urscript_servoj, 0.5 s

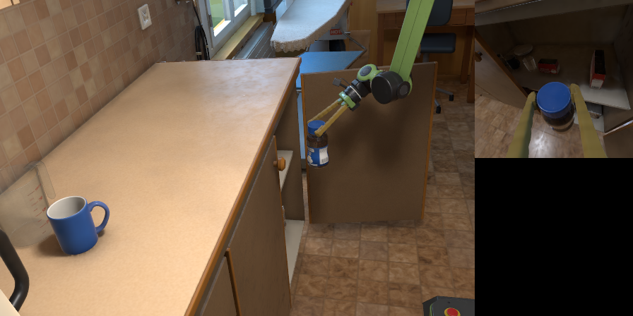R joints 47 64 162 54 76 -81, 703 -418 751, 74 35 -57, 43 -90 0, 68. Torso joints 299. Camera 494 1073 1517, 28 -82 -50, -96 -26 -12
servoj([0.8245, 1.1192, 2.8266, 0.9508, 1.3199, -1.4052])
rq_move(74)
set_torso([0.299])

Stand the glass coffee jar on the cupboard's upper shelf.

servoj([0.8310, 1.1422, 2.8241, 0.9434, 1.3268, -1.4085])
rq_move(118)
